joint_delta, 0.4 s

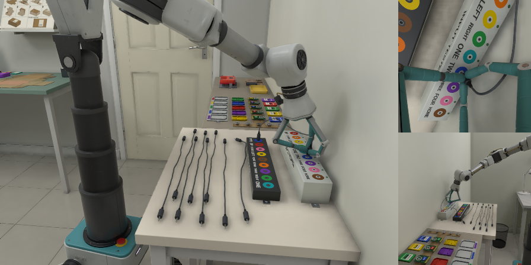R joints 71 19 -105 69 66 -47 56, 734 -47 58, 32 15 -94, 94 10 34, 6, tips 0 -6 163, 10 2 167, -11 4 166. Torso joints 514. Base. Camera 611 -817 426, -23 90 -38, 97 25 0

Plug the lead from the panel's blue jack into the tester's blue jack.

R509445481436542435460494t500498501i491500496m509499496 B500500500
